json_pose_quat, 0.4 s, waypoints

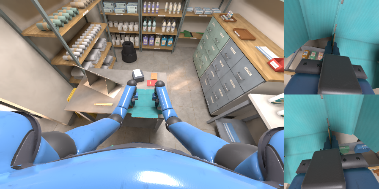R 507 -108 57, -28 -1 -96, 2 -100 0, 6. L 504 112 56, -28 -1 -96, 2 -100 0, 6. Base. Camera 98 4 856, 54 3 -84, 6 -100 0
{"right": {"position": [0.507, -0.108, 0.057], "rotation": [0.003, 0.990, 0.008, -0.141], "gripper": 0.006}, "left": {"position": [0.504, 0.112, 0.056], "rotation": [0.002, 0.990, 0.009, -0.144], "gripper": 0.006}, "base": [0.000, 0.000, 0.000]}

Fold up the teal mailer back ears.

{"right": {"position": [0.483, -0.108, 0.048], "rotation": [0.000, 0.997, 0.008, 0.083], "gripper": 0.000}, "left": {"position": [0.480, 0.112, 0.047], "rotation": [-0.002, 0.997, 0.008, 0.082], "gripper": 0.000}}
